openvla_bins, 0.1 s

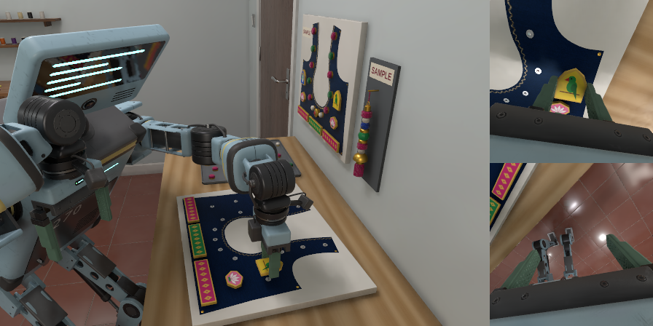R -289 123 615, 1 90 43, -36 41 -84, 110. L 55 219 755, 2 90 44, 23 42 -88, 45. Base. Camera 590, -1 -90 -43

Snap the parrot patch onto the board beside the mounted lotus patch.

128 128 128 128 128 128 255 128 132 131 128 128 128 81 128 128 128
